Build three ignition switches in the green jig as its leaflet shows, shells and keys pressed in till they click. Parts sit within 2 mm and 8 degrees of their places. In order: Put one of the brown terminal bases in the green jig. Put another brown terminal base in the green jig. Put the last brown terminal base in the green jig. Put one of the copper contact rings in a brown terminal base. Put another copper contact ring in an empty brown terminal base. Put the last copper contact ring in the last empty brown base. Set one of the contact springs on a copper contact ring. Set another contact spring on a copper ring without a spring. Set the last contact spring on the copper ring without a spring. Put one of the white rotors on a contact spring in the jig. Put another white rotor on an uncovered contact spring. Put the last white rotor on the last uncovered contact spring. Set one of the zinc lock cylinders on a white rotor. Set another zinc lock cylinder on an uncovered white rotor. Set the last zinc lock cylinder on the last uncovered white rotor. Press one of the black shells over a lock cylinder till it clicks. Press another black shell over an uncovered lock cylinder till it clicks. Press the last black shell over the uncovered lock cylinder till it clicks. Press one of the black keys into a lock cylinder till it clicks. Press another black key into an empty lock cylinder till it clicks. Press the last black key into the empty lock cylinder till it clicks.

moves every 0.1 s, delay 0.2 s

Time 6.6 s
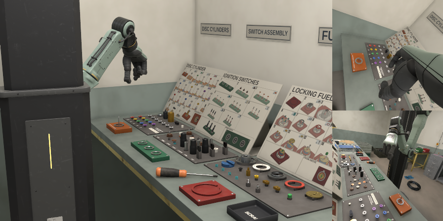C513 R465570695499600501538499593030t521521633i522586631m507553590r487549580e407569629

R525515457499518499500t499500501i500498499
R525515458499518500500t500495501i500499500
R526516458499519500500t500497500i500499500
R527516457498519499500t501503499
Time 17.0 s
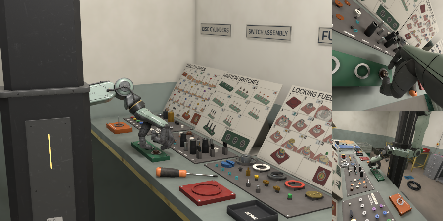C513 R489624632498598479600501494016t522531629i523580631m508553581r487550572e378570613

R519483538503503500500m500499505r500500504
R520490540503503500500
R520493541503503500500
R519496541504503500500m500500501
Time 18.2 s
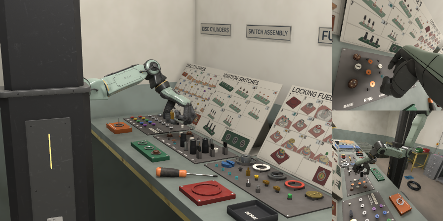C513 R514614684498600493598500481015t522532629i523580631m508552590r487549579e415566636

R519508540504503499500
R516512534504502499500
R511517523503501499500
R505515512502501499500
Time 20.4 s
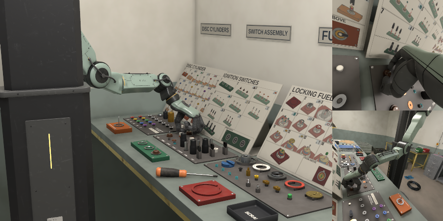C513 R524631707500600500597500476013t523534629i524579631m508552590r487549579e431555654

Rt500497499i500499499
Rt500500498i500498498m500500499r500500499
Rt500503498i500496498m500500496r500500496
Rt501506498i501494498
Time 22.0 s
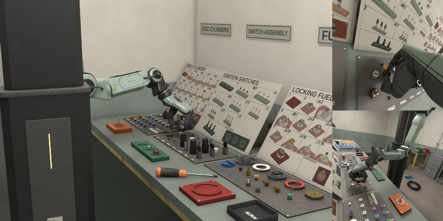C513 R514623693500600501598500478010t522535629i524575631m508553579r487550570e420564642

R472501462500498501500m500501498r500501498
R472501461
R472501460499499500500
R472501461499499500500m500500499
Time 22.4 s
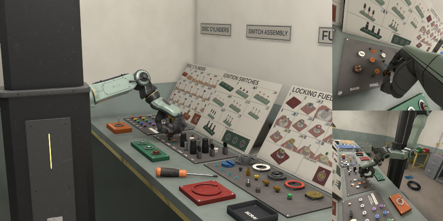C513 R502622676500600501598500480010t523535629i524575631m508554577r486552568e404570628

R472502462500499501500
R472502462500498501500
R475503465
R480505472499499500500
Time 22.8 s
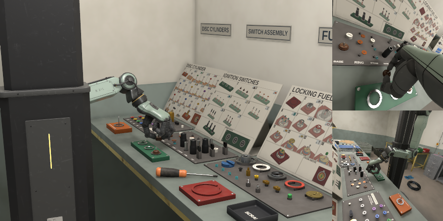C513 R490623659500600501598500482010t523535629i524575631m508554576r486552568e388571616

R487505482
R495502493
R500500499
Rt500503498i501496498
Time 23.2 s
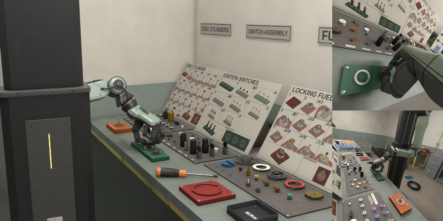C513 R482624648500600500599500484010t523535629i524575631m508554576r486552568e376569609

Rt499502499i500497499m500499502r500499502
R500501500m500499503r500499503
R500504500m500499504
R500505500500501500500t500502499r500499502
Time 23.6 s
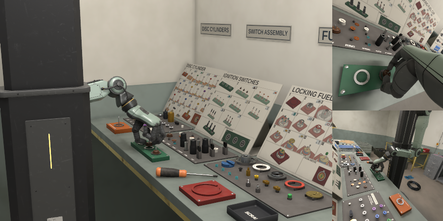C513 R482624648500600500599500483010t522535629i524575631m508553577r487551569e375569609

R500505500
R500505500
R500504500
hold
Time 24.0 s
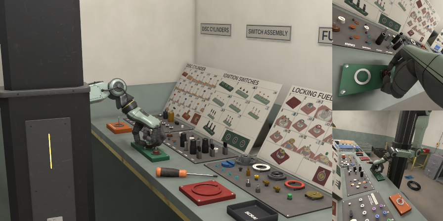C513 R482626648500600500598500483009t522535629i524575631m508553580r487550571e375569609

R500501500
hold
hold
hold
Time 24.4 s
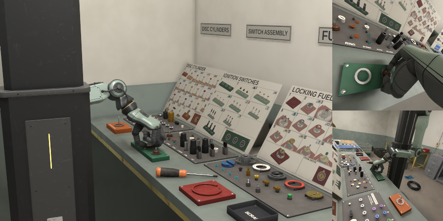C513 R482627648500600500598500483009t522535629i524575631m508553580r487550571e376569609

Rt500501500i500499500
Rt500499500i500501500
hold
Rt500499500i500502500
Rt500498500
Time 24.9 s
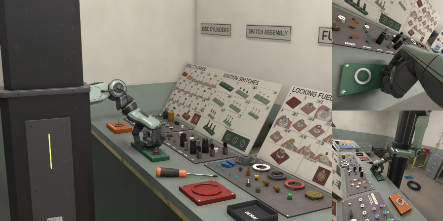C513 R482627648500600500598500483010t522535629i524575631m508553580r487550571e375569609

Rt500496500i499504500
Rt500497500i499505500
Rt500499500i499505500
hold
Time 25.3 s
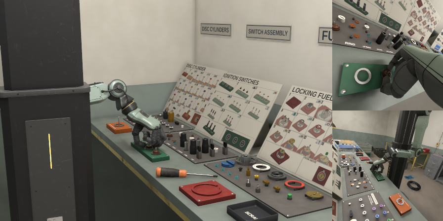C513 R482627648500600500598500483013t522532629i524576630m508553580r487550571e375569609

R500499500i500502500m500500502r500500502
R501493502500499500500i500500501m500499505r500499505
R503487507500496500500i500499500m500500507r500499506
R507485518500490500500t500501500m500500506r500499505
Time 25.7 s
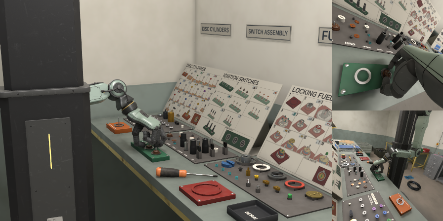C513 R482627648500600500598500483017t522531629i523581630m508553580r487550571e375569609

R512486529500485500500m500500504r500500504
R515490534500483500500m500500503
R515495535500482500500
R514497535501481500500
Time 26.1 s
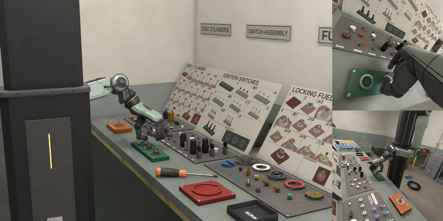C513 R484622654500600500600500493016t522532629i523581631m508552587r487549578e380570611

R514498534501482500500
R514499534501482500500
R515500535501482500500
R515501534501482500500
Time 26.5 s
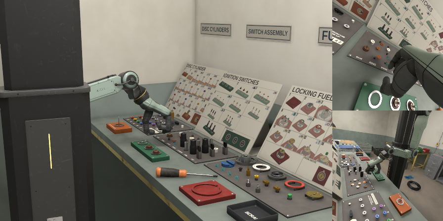C513 R492620671500600499597500524015t522532629i523581630m508552590r487549579e390571617

R514501534501482500500
R514501534501482500500
R514501533501482500500
R512503528501485500500
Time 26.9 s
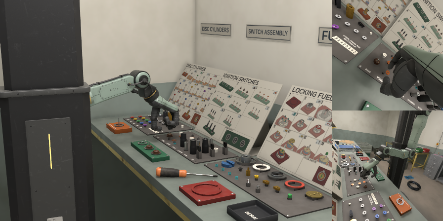C513 R498620687500600499586500550015t522532629i523581630m508552590r487549579e401570623

R508504520501489500500
R504503510
hold
hold
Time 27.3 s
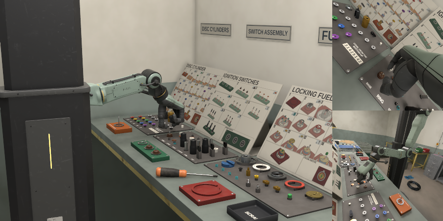C513 R503621699500600500573500569015t522532629i523581630m508552590r487549579e411568630

R500500499500500500500
R500500500
R500502500
R500510500
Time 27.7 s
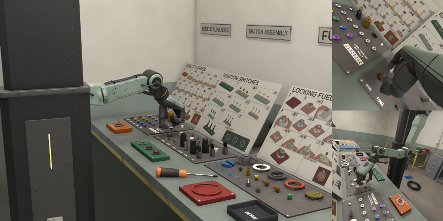C513 R503621700500600500572500569015t522532629i523581630m508552590r487549579e412568630

R499519500
R499519500
R500514500
R500508500
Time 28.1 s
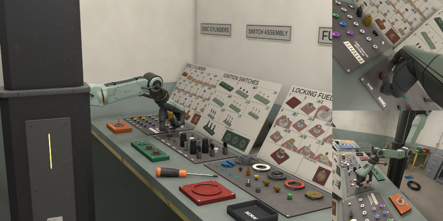C513 R503626700500600500572500569015t522532629i523581630m508552590r487549579e412568630

R500505500
hold
hold
hold
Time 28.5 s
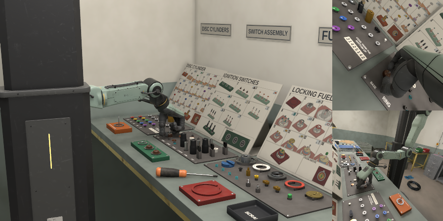C513 R503630700500600500572500569015t522532629i523581630m508552590r487549579e412568630

hold
Rt500503500i500497500
Rt500504499i500495500
hold
Rt500503500i500495500
Ri500495500
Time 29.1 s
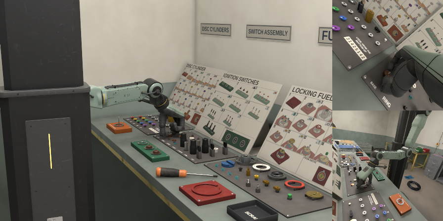C513 R503630700500600500572500569011t522535629i523577631m508552590r487549579e412568630

Rt500497500i500499500
Rt501500498i501498498m500500499r500500499
Rt501503498i501497498m500500496r500500496
Rt501506498i501494498
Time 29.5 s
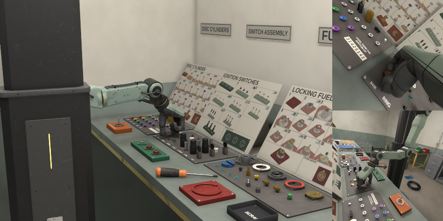C513 R503630700500600500572500569009t522535629i524575631m508552590r487549579e412568630

Rm500500496r500500496
Rm500500496r500500497
Ri501493497m500500496r500500497
R500498500m500500496r500501497
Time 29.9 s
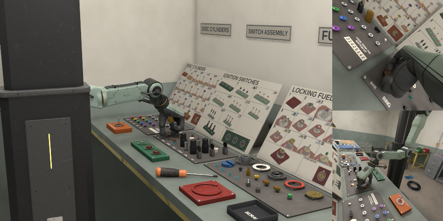C513 R503630700500600500572500569009t523535629i524575631m508552585r487549575e412568630

R499495499m500500496r500501497
R497490496
R493486491500501500500m500500497r500501497
R485486482500503500500
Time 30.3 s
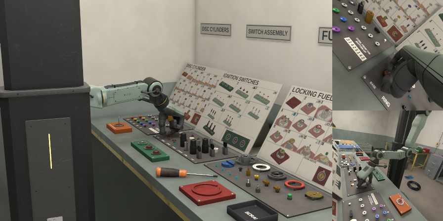C513 R503629700500600500572500569009t523535629i524574631m508553580r487550571e412568630

R475489469500504500500m500501497r500501497
R469492461500505500500
R467496459500506500500
R467500459499506500500
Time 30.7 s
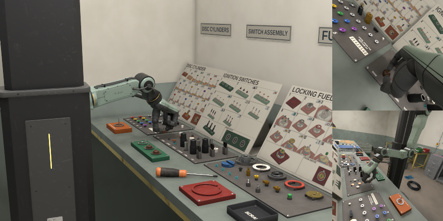C513 R495623689500600500575499566009t523535629i524574631m508553576r487551568e403570624

R467502458499505501500
R471503463499505501500
R478505472499504501500
R486505482
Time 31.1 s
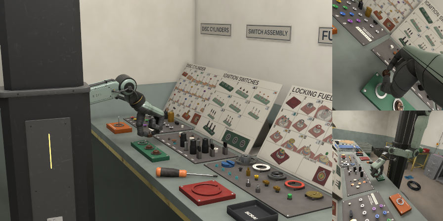C513 R482622673501600500580499560010t523535629i524574631m508554576r487551567e383571614

R494503493500501500500
R499501499
hold
hold
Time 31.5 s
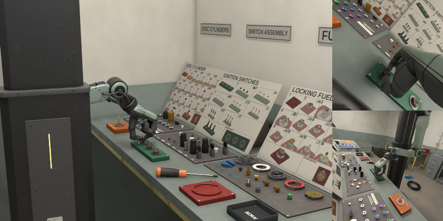C513 R476624665500600500582499557010t523535629i524574631m508554576r487551567e374569610

R500503499499501500500
R500506499499502500500
R501506500
R500504500
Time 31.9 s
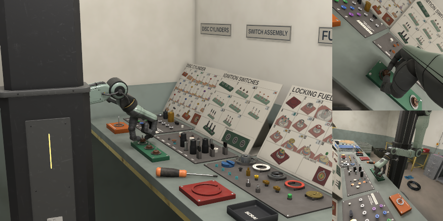C513 R476625665500600499583500556010t523535629i524574631m508554576r487551567e374569610

R500503500
R500503500
R500502500
hold
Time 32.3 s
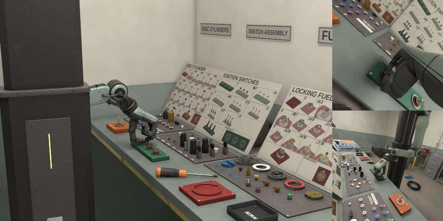C513 R476627665500600499583500555010t523535629i524574631m508554576r487551567e374569610

hold
hold
Rt500503499i501497499
Rt500499500i500499500
Ri500501500
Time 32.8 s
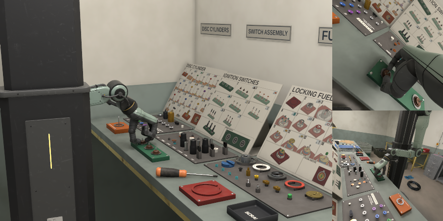C513 R476627665500600499583500555010t523535629i524574631m508554576r487551567e374569610

Rt500499500
Rt500499500i500502500
Rt500498500i499502500
Rt500496500i499504500
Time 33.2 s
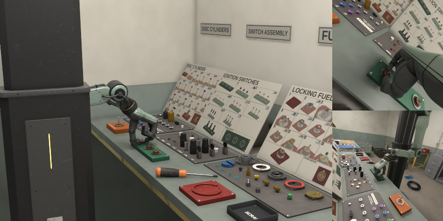C513 R476627665500600499583500555011t523534629i524575631m508554576r487551567e374569610

Rt500498500
Ri500503500
Ri500502500
R500496500
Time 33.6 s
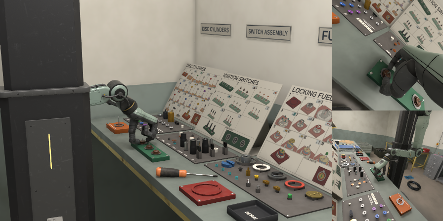C513 R476627665500600499583500555016t523531629i523578631m508554576r487551567e374569610

R500488500i500502500m500499505r500499504
R506482504501501501500i500501500m500499507r500499506
R518480512502503501500t500501500m500501508r500499506
R520484513502502501500m500500507r500499507
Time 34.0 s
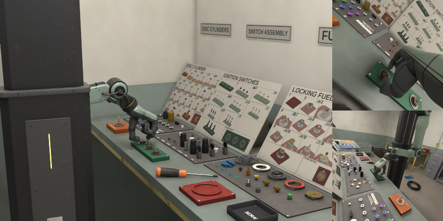C513 R476624665500600500584500555016t523531629i523581631m508553578r487550569e374569610

R511492507m500500507r500499506
Rr500499505
hold
hold
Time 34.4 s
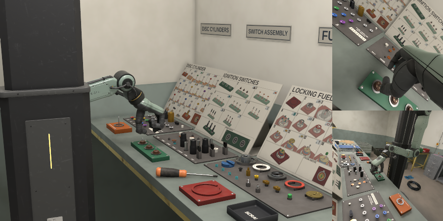C513 R482618669499600502585500553016t523532629i523581631m508553587r487549577e381570613

hold
R509501506501502501500t500501500i500498500
R519501513t499505500i500495500
R528500519502503501500i500495500
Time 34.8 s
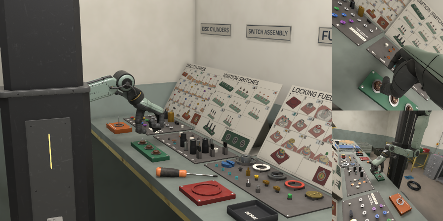C513 R482618669499600502585500553016t523532629i523581631m508553589r487549579e381570613

R534499522503504502500
R536499523503504502500t500500499i500499500
R536500524504504501500t501499499i501498499
R536500524504505501500t500498500i500499500
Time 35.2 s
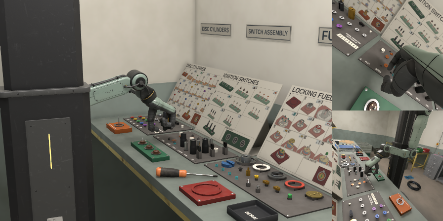C513 R493619677497600505587501549009t522537629i523576631m508553589r487549579e394571619

R534500523503504501500t500499500
R529503520503503500500t500502499i500498499
R523505515503503500500t500501500i499500500
R513503508t500501500i500499500
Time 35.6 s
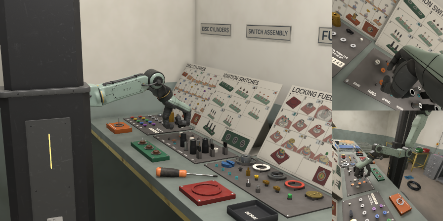C513 R511619689494599511590501543009t522535629i524575631m508553589r487549579e410569627

Rt500501501i500501501
hold
Rt500501500
R499502500
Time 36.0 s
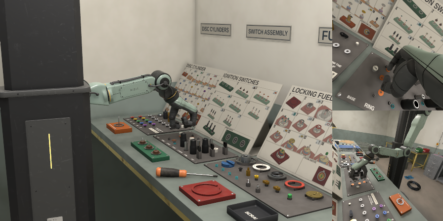C513 R516620692494599513591500541008t522537629i524575631m508553589r487549579e416567630

R499510502
R498519504
R498519503
R499513501
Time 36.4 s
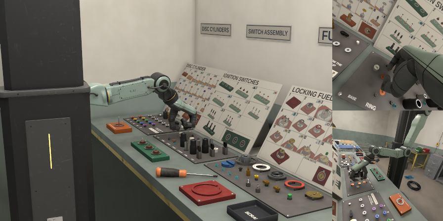C513 R515623692494599513591500541007t522538629i524575631m508553589r487549579e416567630

R500508500
R500505499
R500502500
R499501500
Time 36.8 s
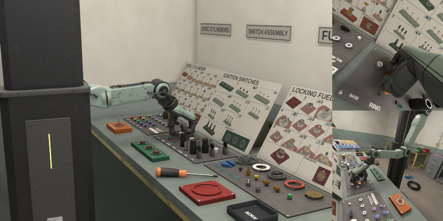C513 R515629693494599513591500541007t522538629i524575631m508553589r487549579e416567630

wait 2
Rt500501500i500498500
Rt500504500i501495500
Ri501495500
Rt500504500i501494500
